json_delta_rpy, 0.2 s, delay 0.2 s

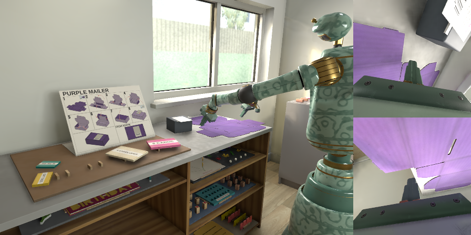R 658 -232 40, 56 -10 -82, 17 98 0, 0. L 727 169 39, 56 -10 -82, 81 -14 57, 0. Base. Camera -157 1382 440, 66 -72 -23, -74 -68 1

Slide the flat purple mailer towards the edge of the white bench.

{"right": {"position": {"x": -0.7, "y": 2.8, "z": -14.8}}, "left": {"position": {"x": -1.5, "y": -0.8, "z": -14.8}}}
